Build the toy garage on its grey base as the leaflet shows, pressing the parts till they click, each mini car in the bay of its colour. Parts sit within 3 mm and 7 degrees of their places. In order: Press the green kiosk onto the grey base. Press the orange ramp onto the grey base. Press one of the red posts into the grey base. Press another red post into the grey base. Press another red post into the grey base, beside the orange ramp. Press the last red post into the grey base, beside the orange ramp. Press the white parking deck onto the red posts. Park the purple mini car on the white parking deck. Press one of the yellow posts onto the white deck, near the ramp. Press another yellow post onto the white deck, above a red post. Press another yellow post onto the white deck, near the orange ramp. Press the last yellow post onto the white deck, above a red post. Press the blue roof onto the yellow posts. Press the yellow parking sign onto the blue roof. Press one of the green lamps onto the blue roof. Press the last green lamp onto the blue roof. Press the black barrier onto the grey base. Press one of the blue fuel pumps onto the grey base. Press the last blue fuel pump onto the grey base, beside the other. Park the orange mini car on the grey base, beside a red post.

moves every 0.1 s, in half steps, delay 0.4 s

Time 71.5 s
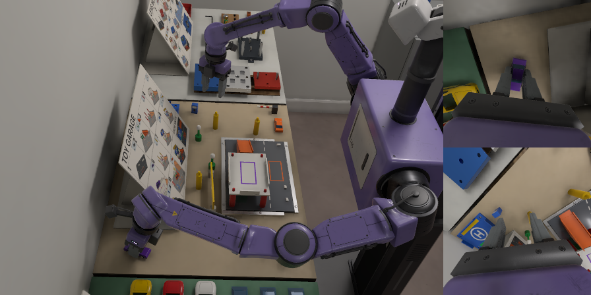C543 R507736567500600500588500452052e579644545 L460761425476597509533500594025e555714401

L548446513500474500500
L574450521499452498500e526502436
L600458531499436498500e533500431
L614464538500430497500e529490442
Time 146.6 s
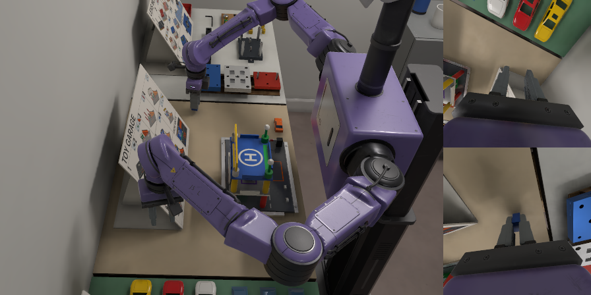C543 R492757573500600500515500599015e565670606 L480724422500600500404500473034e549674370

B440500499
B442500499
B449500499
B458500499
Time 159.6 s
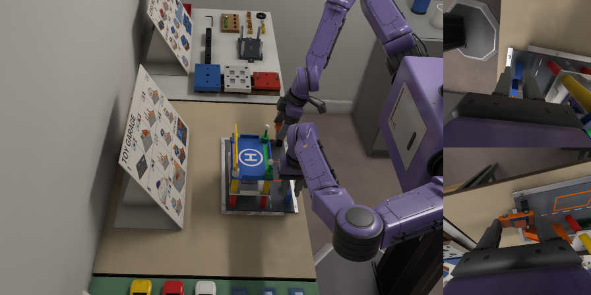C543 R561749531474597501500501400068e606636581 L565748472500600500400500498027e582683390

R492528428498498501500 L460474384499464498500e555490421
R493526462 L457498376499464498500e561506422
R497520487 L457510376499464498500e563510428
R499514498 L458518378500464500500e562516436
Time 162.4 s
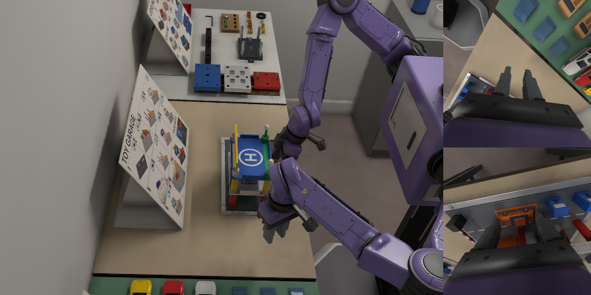C543 R558756503474597499502499400073e589640556 L548736422500600500414500449027e606677361

R584402500e582452540
R585408502e581462538
R572426502e565474535
R556444500e542490531
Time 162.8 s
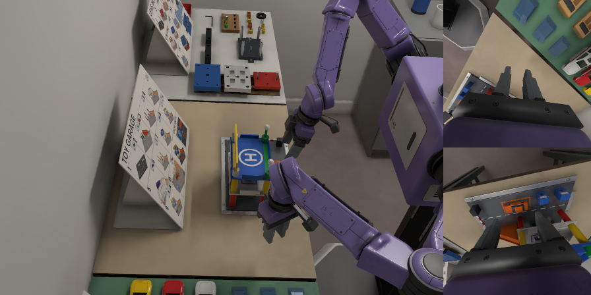C543 R566737503474596498502499400073e600630563 L548736422500600500414500449027e606678361

R530470499e518500519
R513488500e505504509
Re498502501
R500500500
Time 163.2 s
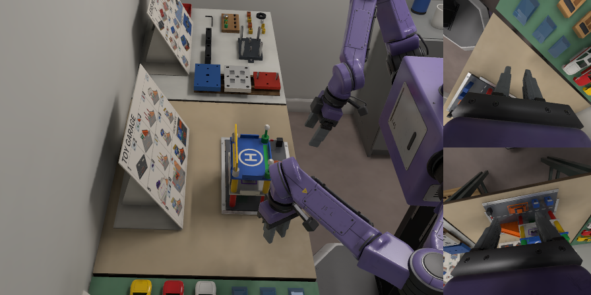C543 R581721503473596498502499400073e615622571 L549735422500600500414500449027e606678361

hold
hold
hold
hold
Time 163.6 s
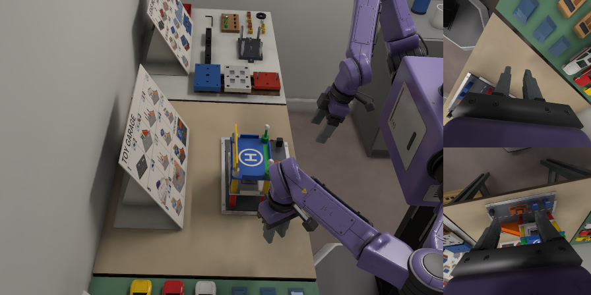C543 R583718503474597499502499400073e618622573 L548736422500600500414500449027e606678361

hold
L500500500
hold
hold
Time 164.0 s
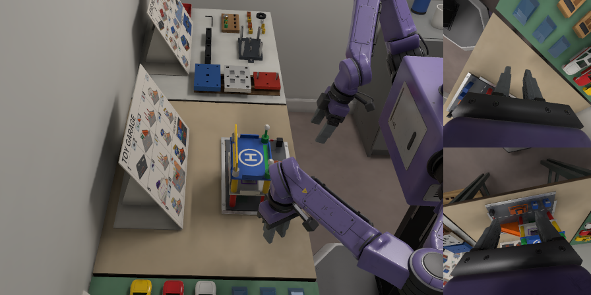C543 R583718503474597499502499400073e617622573 L548736422500600500414500449027e606678361

hold
hold
hold
hold
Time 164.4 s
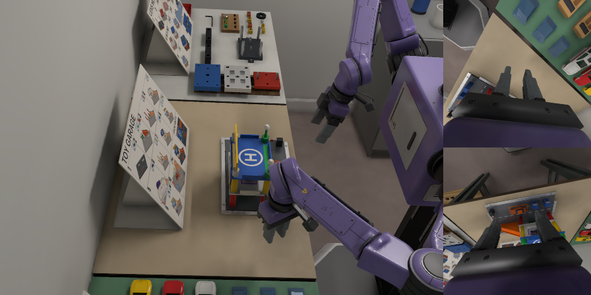C543 R583718503474597499502499400073e617622573 L548736422500600500414500449027e606678361

done
